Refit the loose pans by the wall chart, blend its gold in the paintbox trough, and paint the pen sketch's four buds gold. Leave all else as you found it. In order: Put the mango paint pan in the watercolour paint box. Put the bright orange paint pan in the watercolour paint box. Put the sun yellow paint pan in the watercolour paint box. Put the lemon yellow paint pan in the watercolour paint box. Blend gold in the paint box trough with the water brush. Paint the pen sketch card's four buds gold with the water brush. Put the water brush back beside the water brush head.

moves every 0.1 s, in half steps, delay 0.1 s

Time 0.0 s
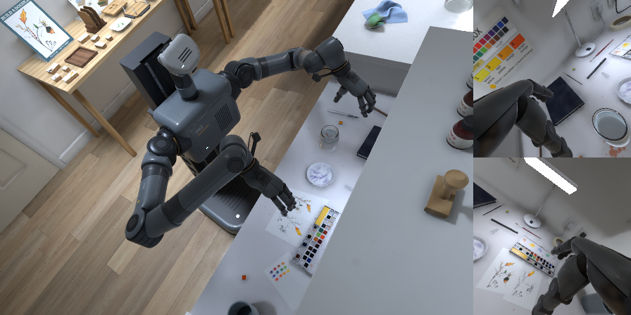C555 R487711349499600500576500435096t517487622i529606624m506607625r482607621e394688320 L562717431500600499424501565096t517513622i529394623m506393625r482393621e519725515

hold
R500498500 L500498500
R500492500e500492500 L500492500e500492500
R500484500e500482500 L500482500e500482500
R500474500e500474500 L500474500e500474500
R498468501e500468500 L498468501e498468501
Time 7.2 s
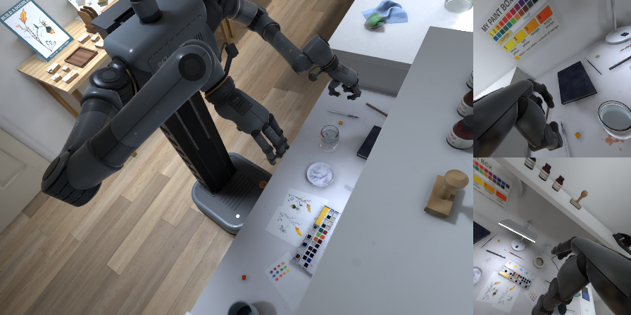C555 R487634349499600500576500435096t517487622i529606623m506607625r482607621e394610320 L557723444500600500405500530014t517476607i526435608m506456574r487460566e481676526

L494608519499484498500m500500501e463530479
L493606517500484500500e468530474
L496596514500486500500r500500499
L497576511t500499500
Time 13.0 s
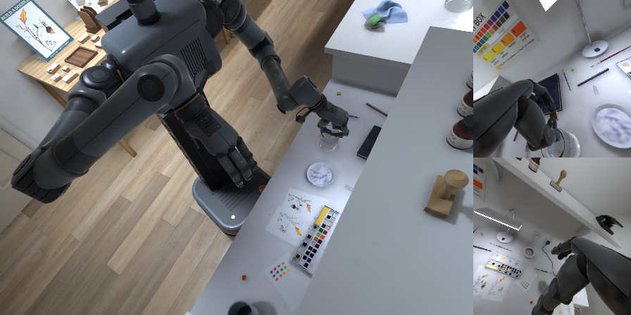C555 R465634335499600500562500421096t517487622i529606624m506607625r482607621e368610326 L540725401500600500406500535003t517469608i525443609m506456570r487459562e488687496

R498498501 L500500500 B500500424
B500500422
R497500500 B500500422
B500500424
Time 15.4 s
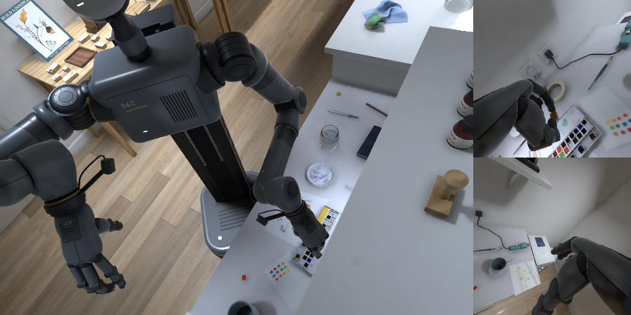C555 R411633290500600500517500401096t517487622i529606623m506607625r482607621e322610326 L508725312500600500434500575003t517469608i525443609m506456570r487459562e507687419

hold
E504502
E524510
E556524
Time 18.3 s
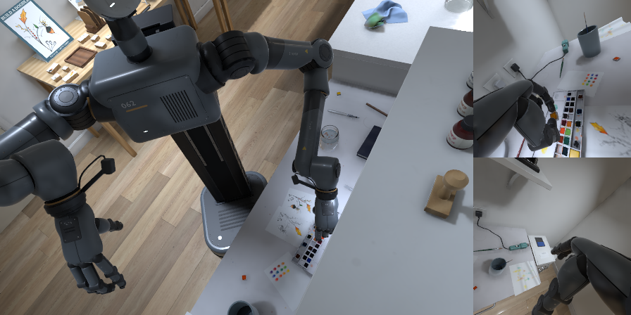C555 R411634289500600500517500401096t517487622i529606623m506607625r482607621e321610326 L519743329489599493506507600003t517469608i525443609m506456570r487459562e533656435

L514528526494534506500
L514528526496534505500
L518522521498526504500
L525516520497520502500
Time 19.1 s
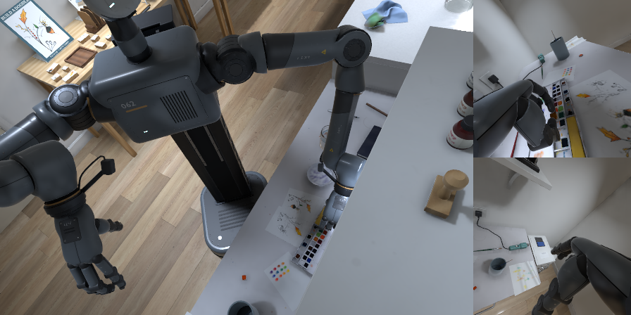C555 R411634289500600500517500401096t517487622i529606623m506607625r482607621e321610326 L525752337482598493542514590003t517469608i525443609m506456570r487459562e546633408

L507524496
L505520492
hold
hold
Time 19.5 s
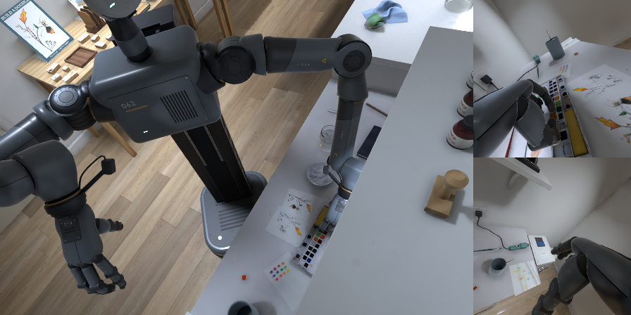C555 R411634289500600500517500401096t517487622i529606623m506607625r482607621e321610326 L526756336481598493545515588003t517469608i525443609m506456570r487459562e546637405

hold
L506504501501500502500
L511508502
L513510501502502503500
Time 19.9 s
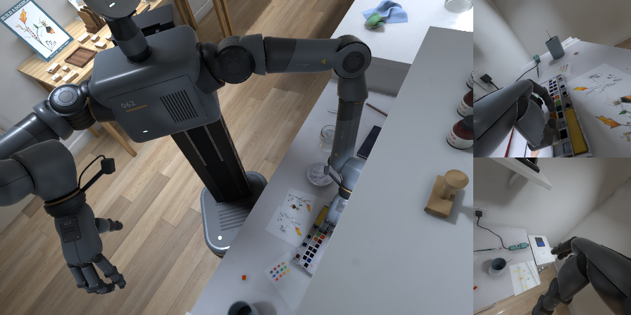C555 R411634289500600500517500401096t517487622i529606623m506607625r482607621e321610326 L527756336480598494544515588003t517469608i525443609m506456570r487459562e546637404

L513510501
L506506501
L501506502
L501506502
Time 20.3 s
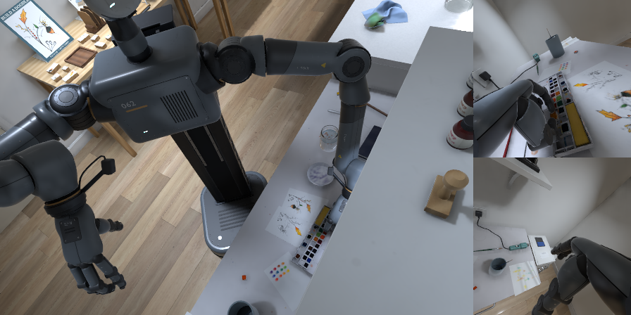C555 R411634289500600500517500401096t517487622i529606623m506607625r482607621e321610326 L529758336479598495545514588003t517469608i525443609m506456570r487459562e545639402

L500506500
hold
L500502500
L503500498499500498500
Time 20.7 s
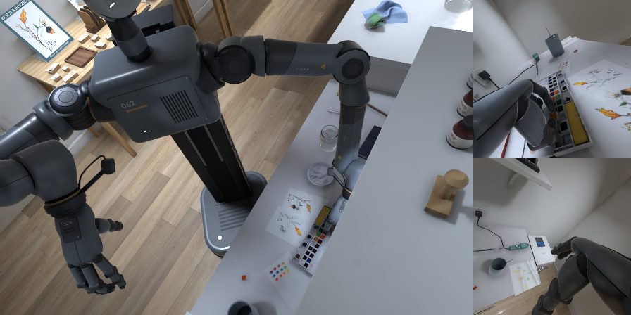C555 R411634289500600500517500401096t517487622i529606623m506607625r482607621e321610326 L529759336479598495545514588003t517469608i525443609m506456570r487459562e545640402

L503500498498498497500
L502502499496498493500
L500504500492498491500
L502504503492498491500
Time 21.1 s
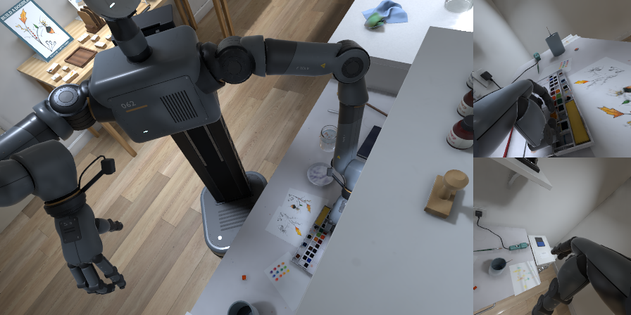C555 R411634289500600500517500401096t517487622i529606623m506607625r482607621e321610326 L530760336483598491545516588003t517469608i525443609m506456570r487459562e545640404

L500502504495498492500
L502500503500500493500
L499500503506500494500
L499500498511500491500
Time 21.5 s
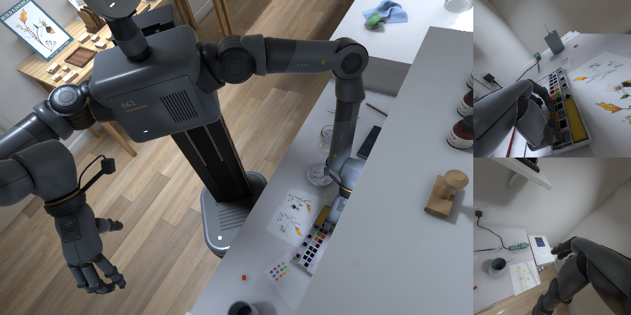C555 R411634289500600500517500401096t517487622i529606623m506607625r482607621e321610326 L530760336489599491545514588003t517469608i525443609m506456570r487459562e545640407

L497502499513500487500
L497502499516500488500
L499502498515500493500
L501500497510500496500
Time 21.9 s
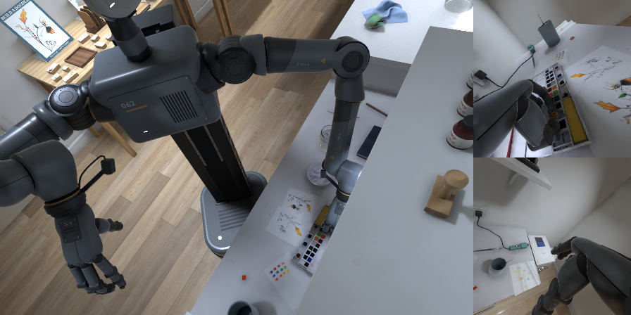C555 R411634289500600500517500401096t517487622i529606623m506607625r482607621e321610326 L530760336496600501545501589003t517469608i525443609m506456570r487459562e546639405

hold
hold
hold
Lt501498499i500502499
Lt500499500i500501500
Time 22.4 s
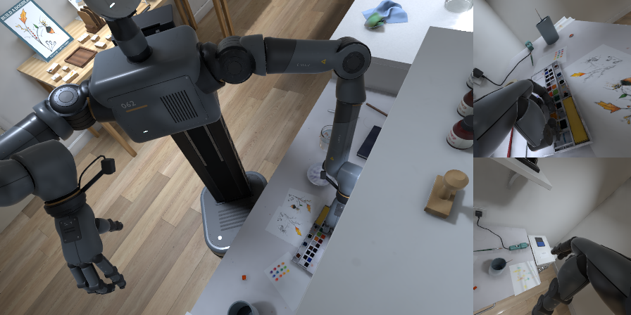C555 R411634289500600500517500401096t517487622i529606623m506607625r482607621e321610326 L530760336497600503545499589003t517469608i525443609m506456570r487459562e546638404

Lt500501500i500499500
Lt500502500i500498500
Lt500503500i500497500
Lt500506500i501492500m500500502r500500502
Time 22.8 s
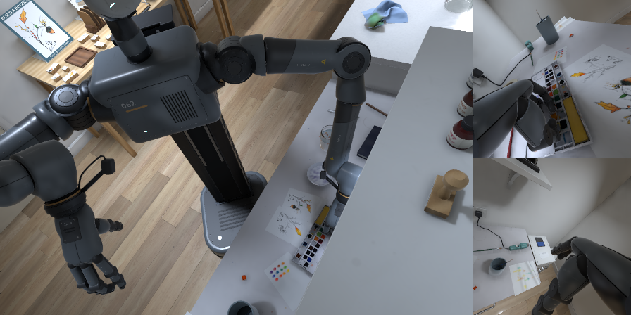C555 R411634289500600500517500401096t517487622i529606623m506607625r482607621e321610326 L530760336497600503545499589006t517471608i525441609m506456570r487459562e546638404

Li501492500m500500503r500501503
Lt501503500m500500504r500501503
Lr500501503
Lm500500502
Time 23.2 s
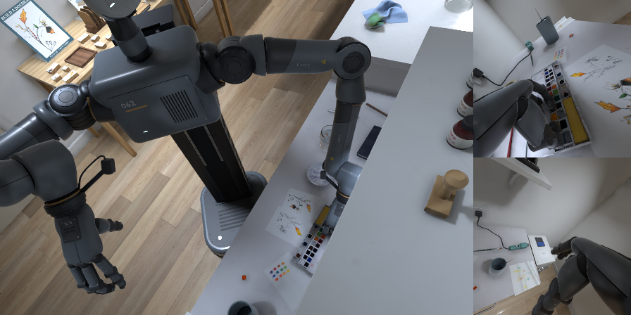C555 R411634289500600500517500401096t517487622i529606623m506607625r482607621e321610326 L530760336497600503545499589014t518475608i526433609m506456574r487460566e546638404

hold
hold
L495486510
L487472518500502500500
L470472512499508498500
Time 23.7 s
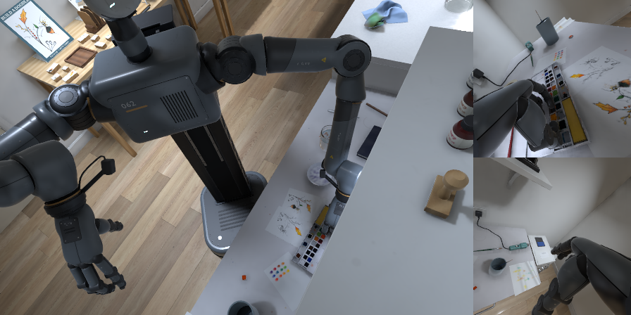C555 R411634288500600500517501401096t517487622i529606623m506607625r482607621e321610326 L529759338497600503545499589014t518475608i526433609m506456575r487460567e546637405

L451480501497514499500
L428490484500520500500
L412496471500526500500
L405498459498530501500
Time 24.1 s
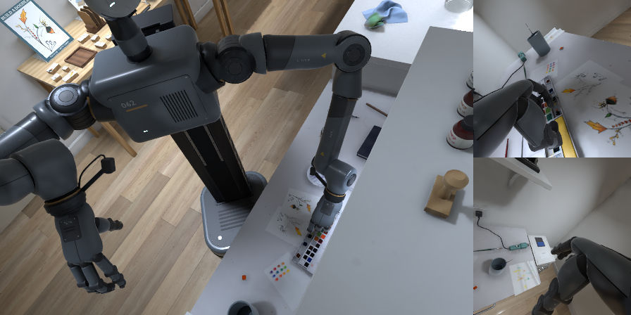C555 R411634289500600500517500401096t517487622i529606623m506607625r482607621e321610326 L515755335498600502558499582014t518475608i526433609m506456575r487460567e546636405

L404500457498530501500
L408498452500530500500
L411498450500530500500
L416498442499530498500
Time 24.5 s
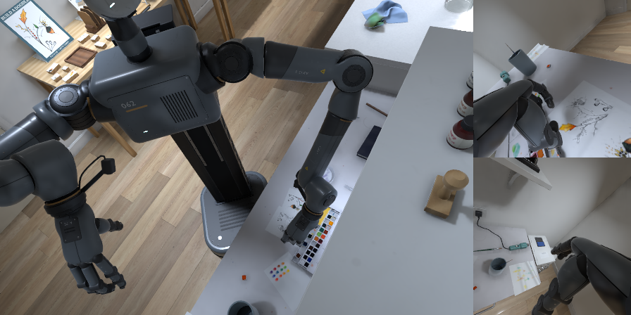C555 R411634289500600500517500401096t517487622i529606623m506607625r482607621e322610326 L494755325499600502575500566014t518475608i526433609m506456575r487460567e544638388

L416500440499530498500
L418500439500530500500
L418500439498530501500
L418498439497528499500
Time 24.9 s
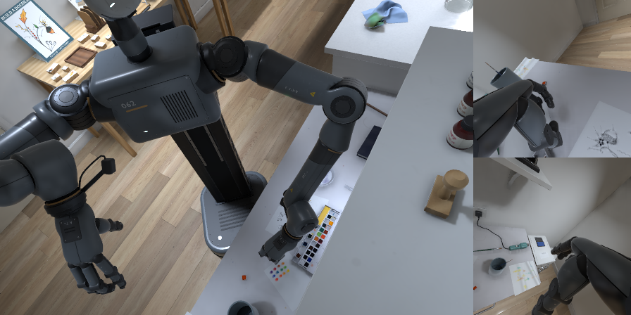C555 R411634289499600500517500401096t517487622i529606623m506607625r482607621e322610326 L476755312499600501588500548014t518475608i526433609m506456575r487460567e534637363

L418498439499528498500
L420498437499528498500
L425498441500528500500
L443506458500520500500
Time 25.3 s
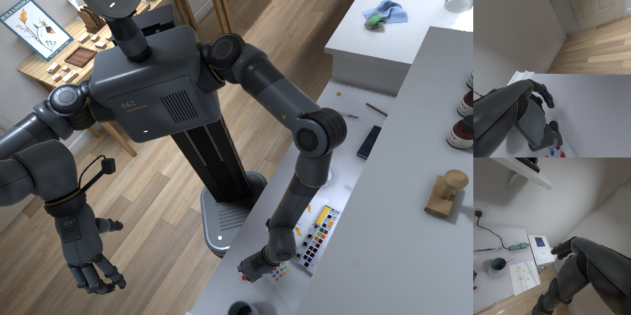C555 R411634289499600500517500401096t517487622i529606623m506607625r482607621e322610326 L461755300500600500595500531014t518475608i526433609m506456575r487460567e519634346

L464512473498512501500
L485510491498506501500
hold
hold
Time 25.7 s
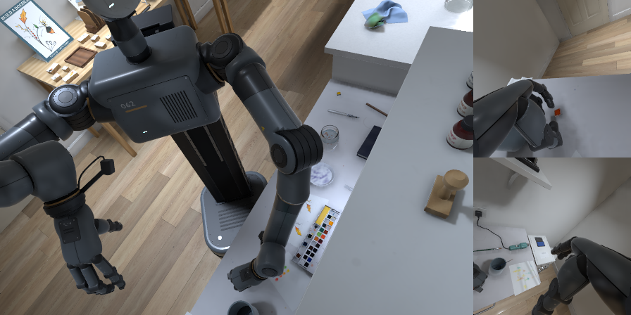C555 R411634289500600500517500401096t517487622i529606623m506607625r482607621e321610326 L454756295500600500598500522014t518475608i526433609m506456575r487460567e506634337

L500500500
L497502499
L487508499
L478516500
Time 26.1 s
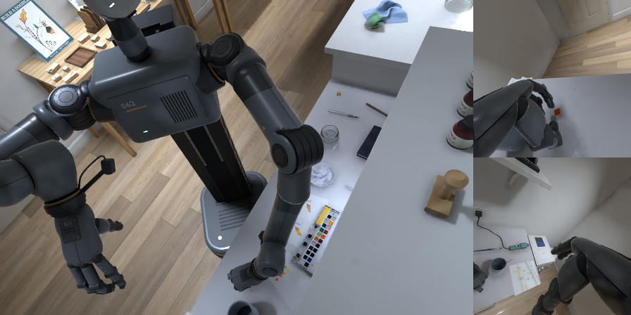C555 R411634289500600500517500401096t517487622i529606623m506607625r482607621e321610326 L453757295500600500597500522014t518475608i526433609m506456575r487460567e505635337

L479520501
L486518500
L493516500
L497514499
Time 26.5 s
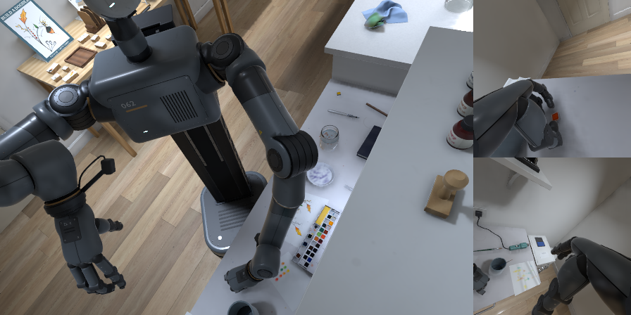C555 R411634289500600500517500401096t517487622i529606623m506607625r482607621e321610326 L450761295500600500597500522014t518475608i526433609m506456575r487460567e502639337

L500508500
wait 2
Lt500497500i500503500
Lt500495500i500505500
Li500505500
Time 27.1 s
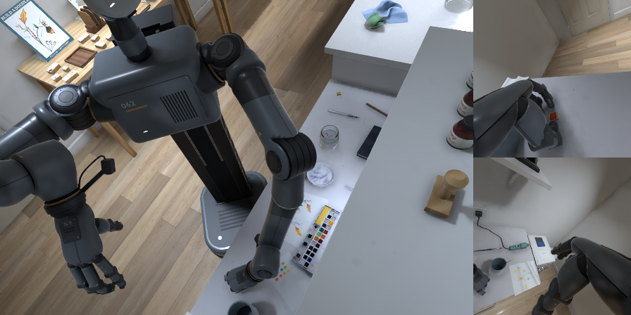C555 R411634289500600500517500401096t517487622i529606623m506607625r482607621e321610326 L450762295500600500597500522012t518474608i526435609m506456575r487460567e502640337

Li500505500
Lt500498500i500505500
Li500505500
Lt499498500i499506500
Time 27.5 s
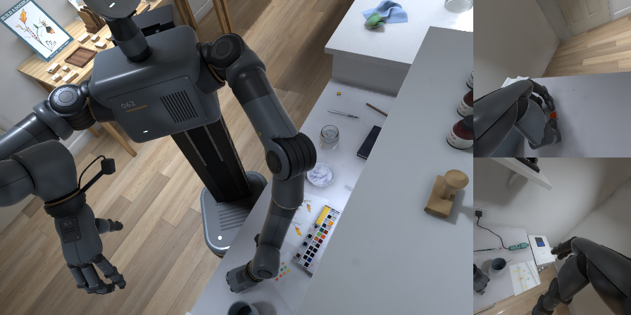C555 R411634289500600500517500401096t517487622i529606623m506607625r482607621e321610326 L450762295500600500597500522005t518470608i525441609m506456575r487460567e502640337

Lt499497500i499506500
Lt500500499i500501499
Lt501499499i500501498m500500498r500500498
Lm500500497r500500497
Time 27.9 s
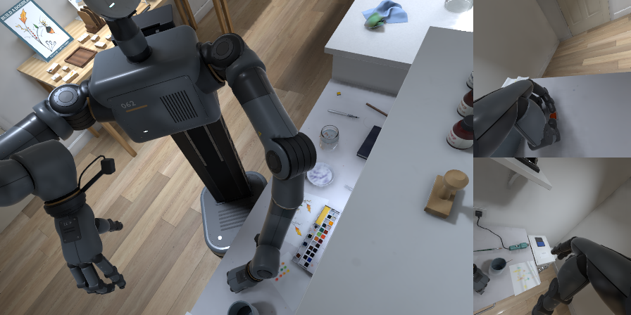C555 R411634289500600500517500401096t517487622i529606623m506607625r482607621e321610326 L450762295500600500597500522003t517470608i525444610m506456575r487460567e502640337

Lt501496499i500503499
Lm500500497r500499498
Lr500499498
hold
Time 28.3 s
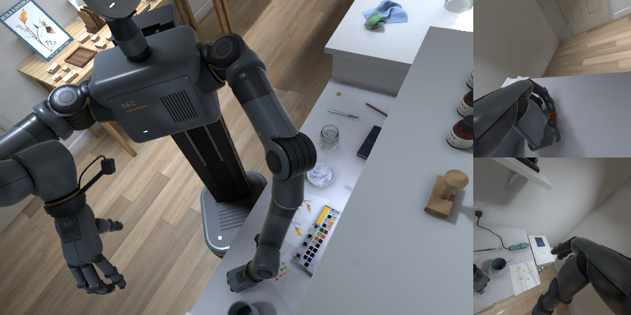C555 R411634289500600500517500401096t517487622i529606623m506607625r482607621e321610326 L450762295500600500597500522003t517469608i525444609m506456571r487459563e502640337

L500498500
L497486507
L497474514500498500500
L504472517500494500500
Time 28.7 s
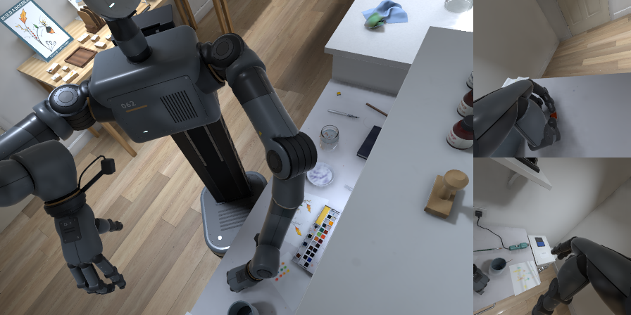C555 R411634289500600500517501401096t517487622i529606623m506607625r482607621e321610326 L449760296500600500597500523002t517469608i525444610m506456570r487459562e505638338

L511478517501488502500
L521488518504478502500
L531494518504470502500
L539498520502464503500
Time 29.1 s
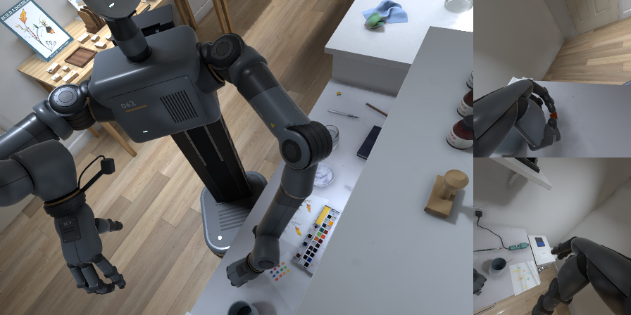C555 R411634289500600500517500401096t517487622i529606623m506607625r482607621e321610326 L452756299499600501595500532002t517469608i525444610m506456570r487459562e513637342

L542498521502462503500
L543498520502462503500
L542498518503462505500
L542500518503462505500
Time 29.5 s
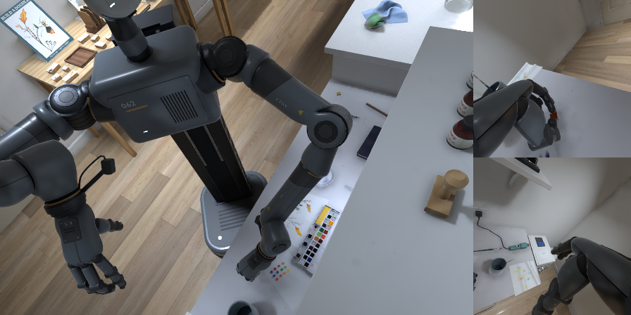C555 R412634289500600500517500401096t517487622i529606623m506607625r482607621e321610326 L461756304496600503580502560002t517469608i525444610m506456570r487459562e531650366

L542500518502464503500
L545500519502462503500
L542500518502462503500
L541500519502462503500
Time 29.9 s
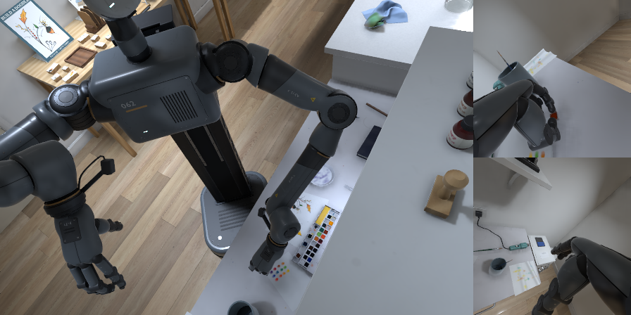C555 R411634289500600500517501401096t517487622i529606623m506607625r482607621e321610326 L471756308492600503560502580002t517469608i525444610m506456570r487459562e535658385

L541500519502462503500
L543500520504462502500
L542500518504464502500
L542500518502462503500
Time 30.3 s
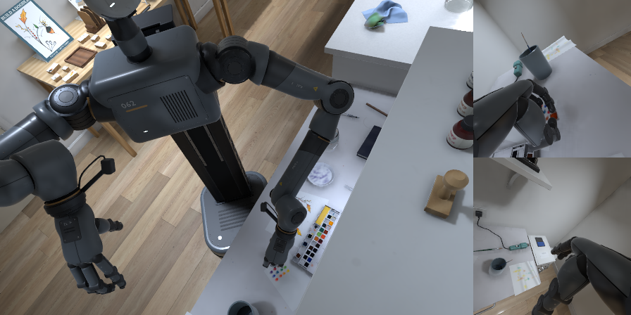C555 R411634289500600500517501401096t517487622i529606623m506607625r482607621e321610326 L480755312488599503535501594002t517469608i525444610m506456570r487459562e536663400

L541500519502462503500
L541500519502462503500
L541498519502462503500
L541500519504462502500
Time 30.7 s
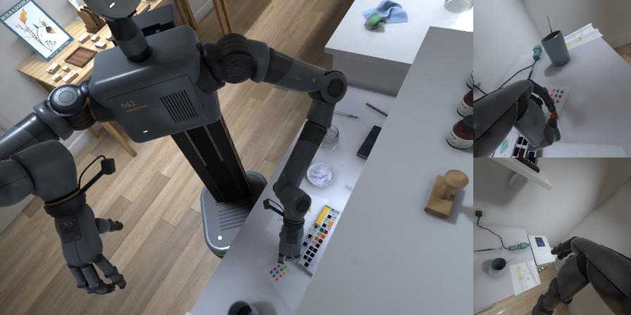C555 R411634289500600500517501401096t517487622i529606623m506607625r482607621e321610326 L490755316484599501507500600002t517469608i525444610m506456570r487459562e533666413

L542500518504464502500
L542500518502464503500
L541500519502462503500e483508540
L542500521504462502500
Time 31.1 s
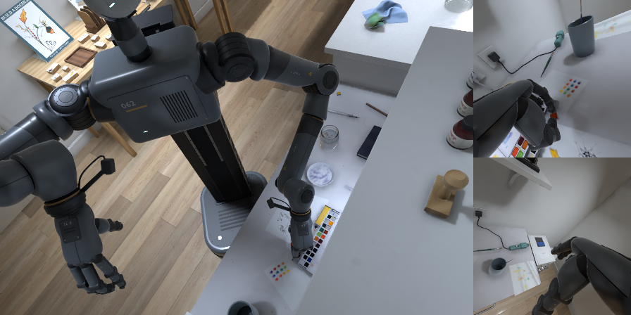C555 R411634289500600500517501401096t517487622i529606623m506607625r482607621e321610326 L499755320481598499479497598002t517469608i525444610m506456570r487459562e529668422

L541498519504462502500
L542500518504462502500
L542500518502462503500
L543500520502462503500
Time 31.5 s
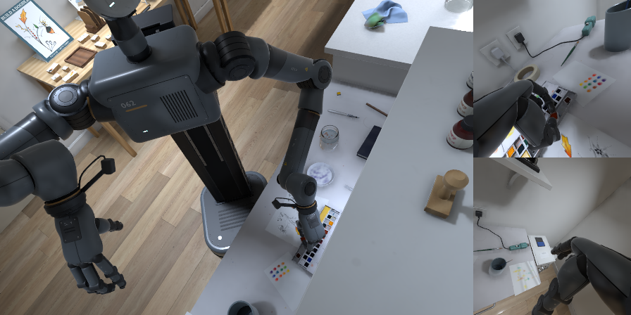C555 R411634289500600500517500401096t517487622i529606623m506607625r482607621e321610326 L508755324480598496452494588002t517469608i525444610m506456570r487459562e525670429

L542500521504462502500
L541500519504462502500
L541498519504462502500e486508516
L542498518504462502500e489506512
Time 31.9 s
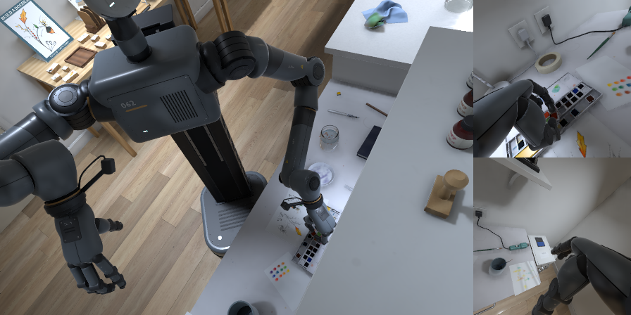C555 R411634289500600500517500401096t517487622i529606623m506607625r482607621e321610326 L517755329478597492430490570002t517469608i525444610m506456570r487459562e522672434

L541500519504464502500
L535502518504466502500
L529506515504472502500
L520514509501482502500
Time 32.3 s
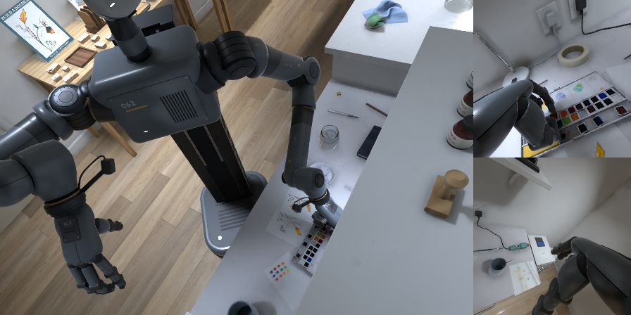C555 R411634289500600500517500401096t517487622i529606623m506607625r482607621e321610326 L525755333479597489414487549002t517469608i525444610m506456570r487459562e518674436

L512520504500492500500i500504498
L506514501
hold
hold
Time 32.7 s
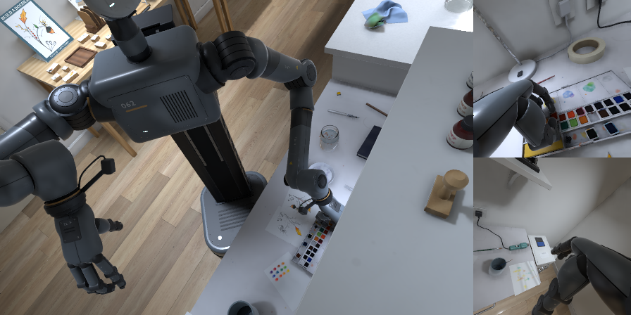C555 R411634289500600500517500401096t517487622i529606623m506607625r482607621e321610326 L528758334479597488411486544002t517469608i525444610m506456570r487459562e517675435

hold
L499500503499502503500
L500500504497504507500
L502500503495504508500
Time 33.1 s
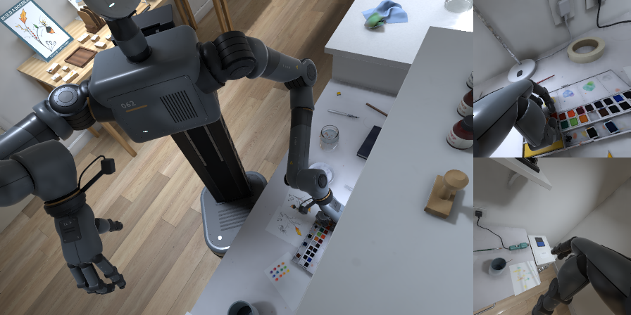C555 R411634289500600500517500401096t517487622i529606623m506607625r482607621e321610326 L527758334476596487412485546002t517469608i525444610m506456570r487459562e518674436

L502500503497504507500
L502502503
L500504500
L500506500
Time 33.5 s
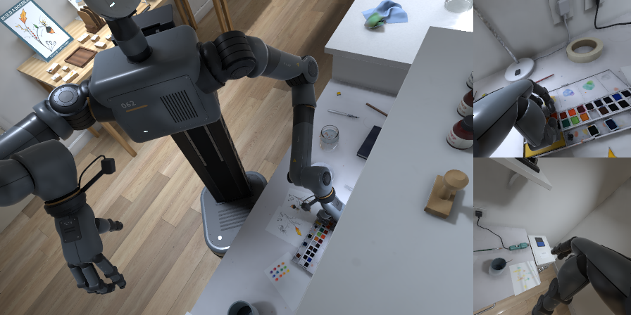C555 R411634289500600500517500401096t517487622i529606623m506607625r482607621e321610326 L528759335473595487414483547002t517469608i525444610m506456570r487459562e519673437

L500506500
L500504500
L500502500
L502502499498500497500
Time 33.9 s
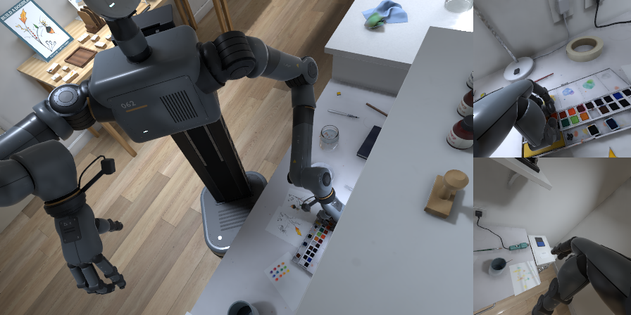C555 R411634289500600500517500401096t517487622i529606623m506607625r482607621e321610326 L528760334473595487414483547002t517469608i525444610m506456570r487459562e518674436

L503502498495500496500
L503502498494498494500
L502502499495496492500
L499502503495498492500
